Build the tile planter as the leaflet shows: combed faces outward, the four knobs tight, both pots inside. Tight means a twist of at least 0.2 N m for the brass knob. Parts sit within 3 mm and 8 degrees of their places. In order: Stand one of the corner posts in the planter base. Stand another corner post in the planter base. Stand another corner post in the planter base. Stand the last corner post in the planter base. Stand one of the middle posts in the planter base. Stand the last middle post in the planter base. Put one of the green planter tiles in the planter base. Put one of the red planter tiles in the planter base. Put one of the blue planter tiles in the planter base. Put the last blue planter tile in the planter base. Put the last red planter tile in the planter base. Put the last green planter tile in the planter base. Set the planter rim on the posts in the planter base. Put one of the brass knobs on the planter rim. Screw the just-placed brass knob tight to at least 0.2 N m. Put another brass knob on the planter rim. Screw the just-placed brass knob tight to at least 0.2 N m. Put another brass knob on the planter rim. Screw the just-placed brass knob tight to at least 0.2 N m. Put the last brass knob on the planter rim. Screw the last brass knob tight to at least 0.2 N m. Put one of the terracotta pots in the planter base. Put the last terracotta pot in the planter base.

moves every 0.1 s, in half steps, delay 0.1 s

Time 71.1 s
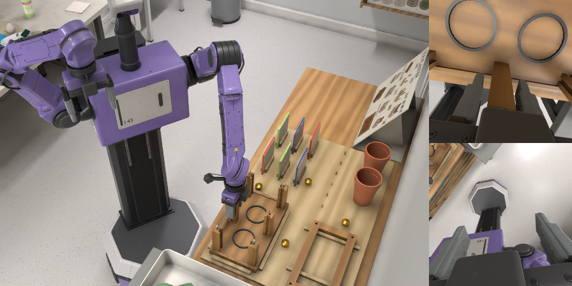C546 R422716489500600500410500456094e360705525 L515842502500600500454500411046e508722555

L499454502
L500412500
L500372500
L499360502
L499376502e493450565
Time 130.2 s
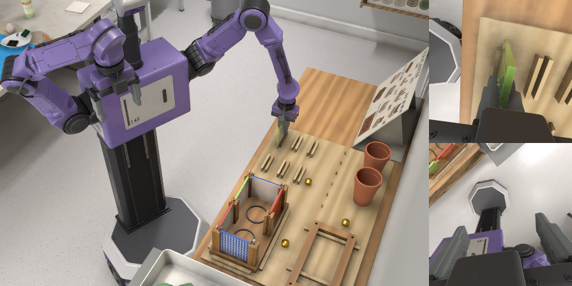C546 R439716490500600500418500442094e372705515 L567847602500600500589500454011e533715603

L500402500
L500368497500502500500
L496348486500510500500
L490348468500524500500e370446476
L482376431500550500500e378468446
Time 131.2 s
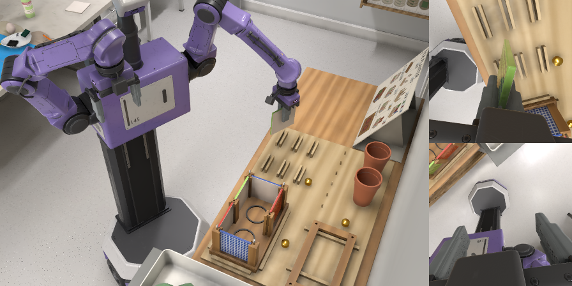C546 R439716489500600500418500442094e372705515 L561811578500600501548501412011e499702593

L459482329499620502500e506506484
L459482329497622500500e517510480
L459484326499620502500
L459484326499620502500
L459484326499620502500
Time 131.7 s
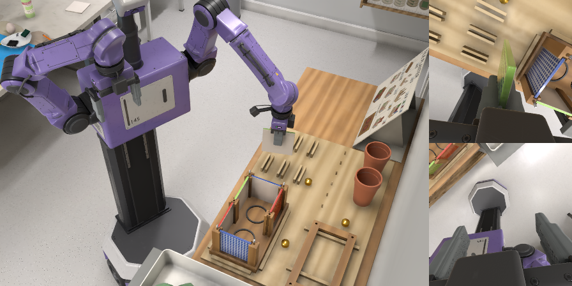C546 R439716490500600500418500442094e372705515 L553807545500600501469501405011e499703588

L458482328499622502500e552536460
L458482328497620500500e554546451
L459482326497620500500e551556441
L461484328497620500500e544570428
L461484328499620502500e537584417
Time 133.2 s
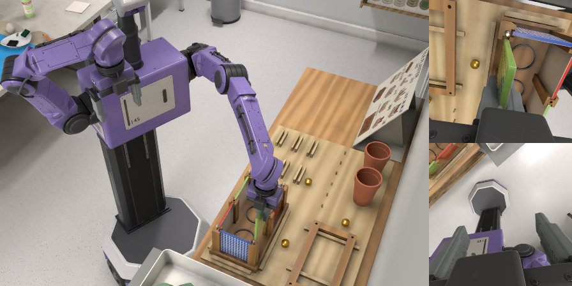C546 R439716490500600500418500442094e372705515 L535813474500600500411500546011e513742554

hold
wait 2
L502500501
L502504501
L500508500
L500512500
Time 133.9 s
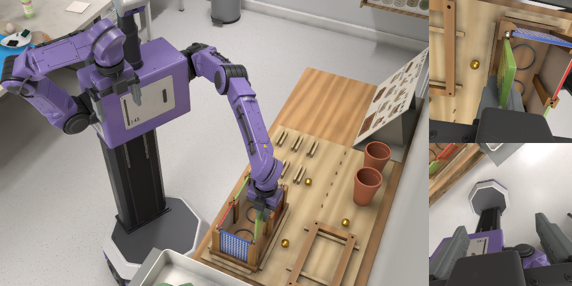C546 R439716490500600500418500442094e372705515 L535813474500600500411500546011e513743554

L500514500
L499514502
L499514502
L499510502
L500506500
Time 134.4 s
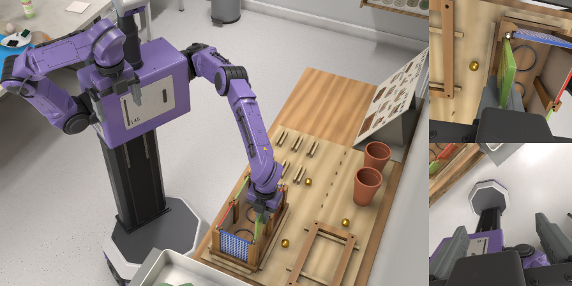C546 R439716490500600500418500442094e372705515 L535816474500600500411500546011e513744554

L500502500
hold
hold
hold
L500526500
L500556500
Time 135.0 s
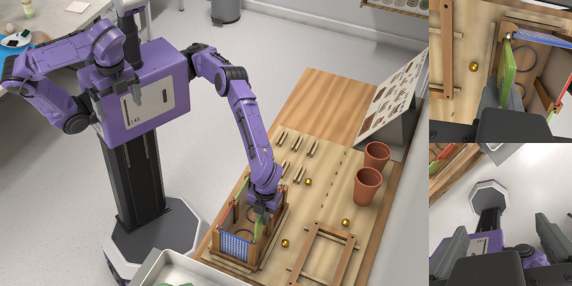C546 R439716490500600500418500442094e372705515 L535817474500600500411500546011e513744553

L500590500
L500606500
L500604500
L499590502
L500566503
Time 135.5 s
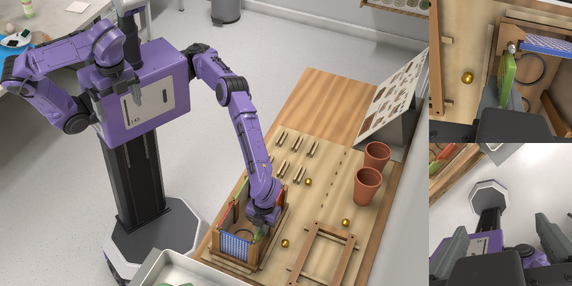C546 R439716489500600500418500442094e372705515 L535835474500600500411500546011e514752551

L499542502
L500522500
hold
hold
hold
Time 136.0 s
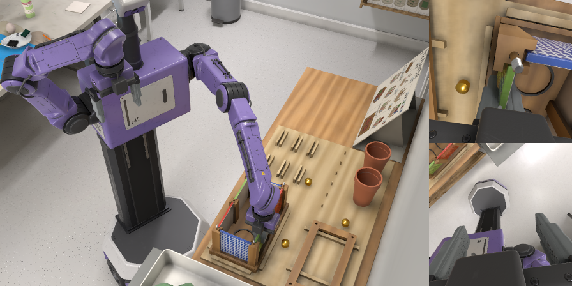C546 R439716490500600500418500442094e372705515 L535842474500600500411500546011e514757550

L499500502500500500519
hold
hold
L500500500
L500494500
L500470500
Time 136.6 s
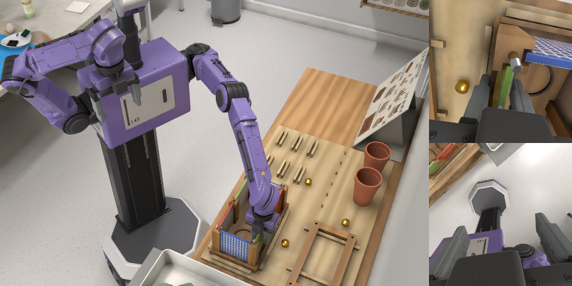C546 R439716490500600500418500442094e372705515 L535842474500600500411500546030e514757550

L500434500
L500390500
L499360502
L499366502
L500390503
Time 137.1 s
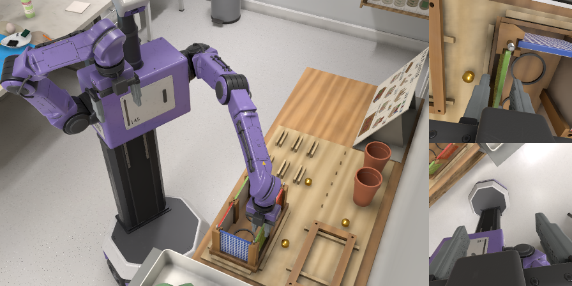C546 R439716489500600500418500442094e372705515 L535831474500600500411500546030e514749552

L500432503
hold
hold
hold
hold
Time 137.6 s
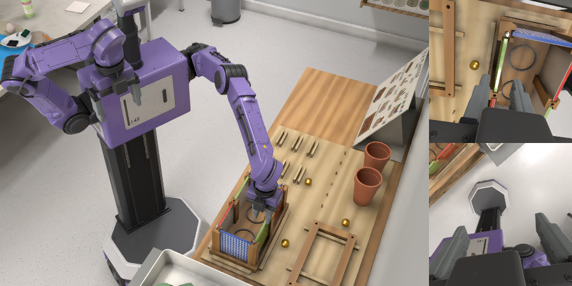C546 R439716490500600500418500442094e372705515 L535814474500600500411500546030e513743554

L500500500
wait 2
B500500499
B500500491
B500500477
L497498497 B500500460
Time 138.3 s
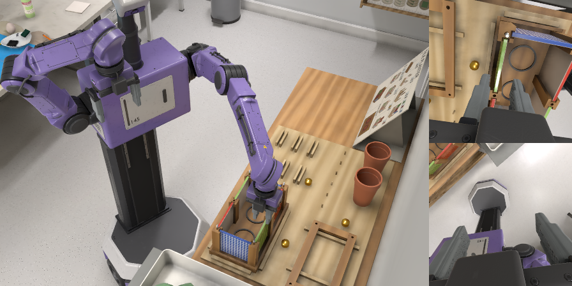C546 R438716490500600500418500443094e371705515 L535814473500600500411500546030e513743553

R494500498 B500500446
R491500498 L493498496 B500500436
B500500431
L497500500 B500500430
B500500434
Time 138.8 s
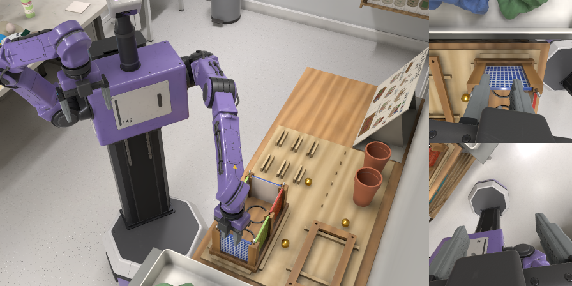C546 R419716489500600500409500458094e356705528 L511814456500600500421500561030e503743536

B500500441
B500500452
L503500500 B500500467
R504500501 L504500501 B500500484
R507500501 L509500502
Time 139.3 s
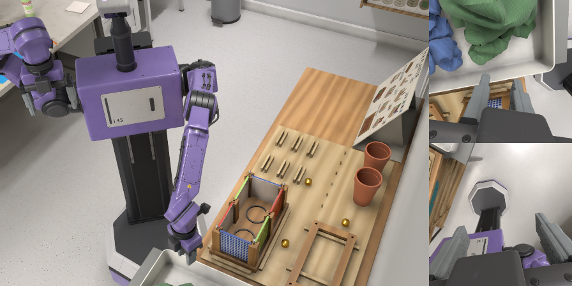C546 R395716493500600500402500480094e344705543 L477814440500600500437500577030e489743522

hold
L504500501
hold
hold
hold
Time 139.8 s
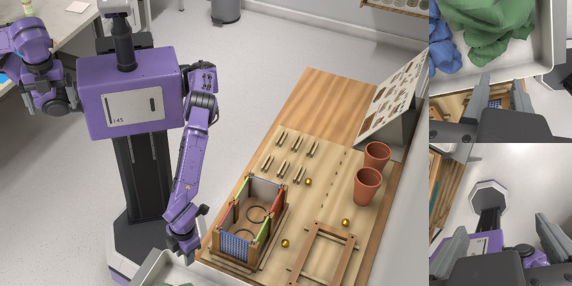C546 R395716493500600500402500480094e344705544 L478814440500600500437500578030e489743522

hold
hold
L526502509500496500516
L553504518500494500500
L597506531500488500500
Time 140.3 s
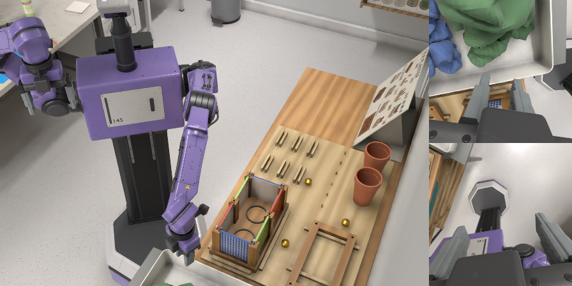C546 R395716493500600500402500480094e344705544 L478814441500600500437500577041e490743522

L629508542500484500500
L653510551500480500500
L664510555500478500500
L668510558500478500500
L668512558500478500500
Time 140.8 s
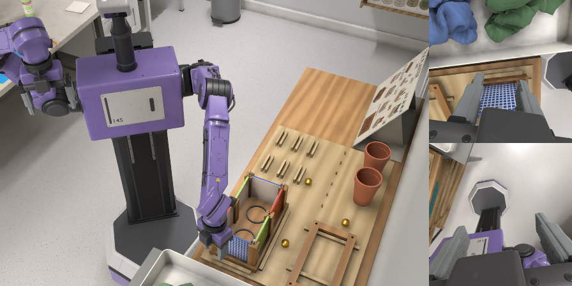C546 R395716493500600500402500480094e344705544 L499816447500600500430500571046e502734528

L668512558500478500500
L668512558500478500500
L669512556500478500500
L669512556501478498500
L669512556501480498500
